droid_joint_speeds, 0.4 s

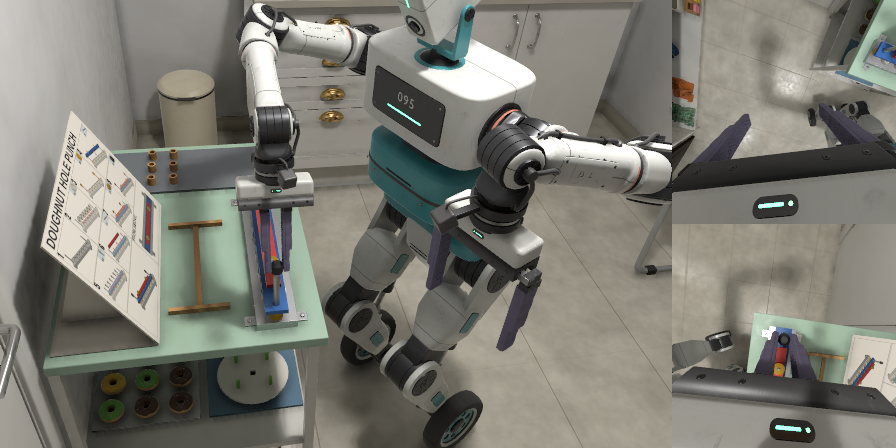R joints 113 1 -108 71 -63 67 0, 517 91 154, 12 23 -97, 90 -44 0, 21. L joints 148 59 -130 80 114 -108 14, 430 449 300, 0 0 -100, 0 -100 0, 128. Torso joints 297. Base. Camera 998 816 972, -50 -59 -64, -79 61 6

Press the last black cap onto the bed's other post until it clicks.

[-0.01, 0.00, 0.00, 0.00, 0.00, -0.01, 0.00, 0.93, 0.00, 0.00, 0.00, 0.00, 0.00, 0.00, 0.00, 0.00, 0.000, 0.000, 0.000, 0.000]
